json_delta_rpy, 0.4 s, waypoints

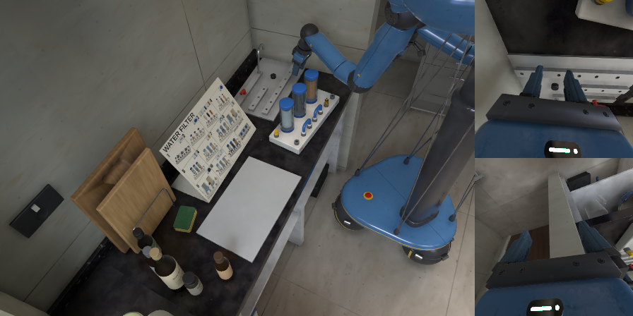R 355 -82 868, 27 13 -95, -43 90 0, 94. L 560 279 858, 23 11 -97, -45 89 0, 43. Base. Camera -616 1003 1988, 59 -17 -79, -43 -89 -13

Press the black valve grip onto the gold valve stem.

{"right": {"position": {"x": 0.0, "y": -0.1, "z": -0.1}}, "left": {"position": {"x": 105.8, "y": 77.6, "z": -35.8}, "rotation": {"roll": -1.6, "pitch": 2.7, "yaw": -3.2}}, "base": {"forward": 0.0, "left": -0.1, "turn_left": 0.0}}
